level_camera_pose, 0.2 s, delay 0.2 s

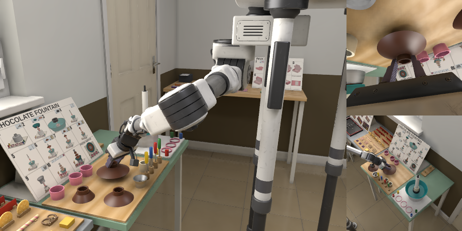R -232 493 996, -47 78 41, -65 0 -76, 37. Base. Camera 562, 0 29 96, 100 0 0
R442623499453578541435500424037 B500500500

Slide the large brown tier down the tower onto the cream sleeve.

R442611499453578541435500424024
